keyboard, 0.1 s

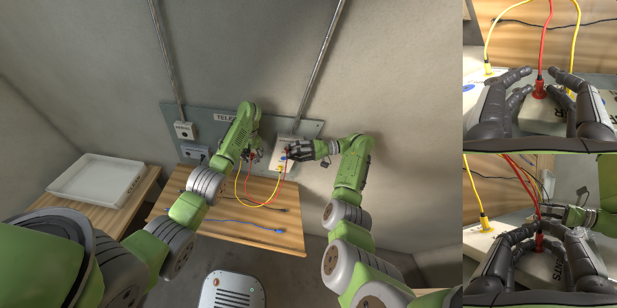R 258 506 464, -91 38 16, -39 -92 -4, 0, tips 18 -4 146, 18 5 146, -18 9 146, -18 -14 145. L 98 575 493, 13 99 -4, -97 13 20, 24, tips 18 20 146, 18 -20 146, -18 -20 146, -18 20 147. Base. Head 9 48. Camera 829, 0 74 67, 100 0 0

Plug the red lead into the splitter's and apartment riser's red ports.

R> a1 s2 L> r1 w3 i1 x1
